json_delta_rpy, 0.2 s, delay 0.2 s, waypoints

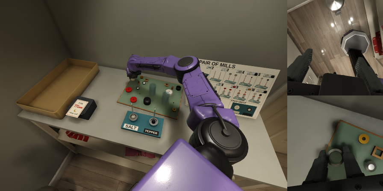R 678 -483 66, 42 -22 -88, -47 -88 -1, 34. L 364 434 458, 0 0 -100, 0 -100 0, 94. Base. Head -43 50. Camera 107 -54 681, 47 -44 -76, -69 -73 0

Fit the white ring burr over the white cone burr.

{"right": {"position": {"x": -65.8, "y": 54.3, "z": 48.7}, "rotation": {"roll": 0.0, "pitch": -0.1, "yaw": -11.1}, "grip": 0.25}, "left": {"position": {"x": -0.7, "y": 1.1, "z": 0.1}}, "base": {"forward": -0.1, "left": 0.0, "turn_left": 0.0}}
